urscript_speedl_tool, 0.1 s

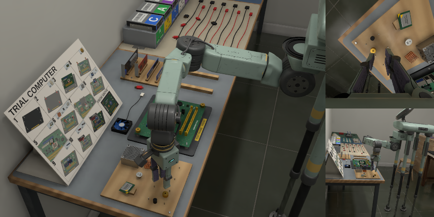R -6 877 697, 0 100 1, -56 -1 83, 28. Base. Camera 936, 0 65 76, 100 1 0

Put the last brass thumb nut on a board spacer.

speedl(in_tool([0.027, -0.056, 0.052, 0.01, 0.02, -0.50]), a=5)
rq_move(195)
set_base([0.000, 0.000, 0.00])
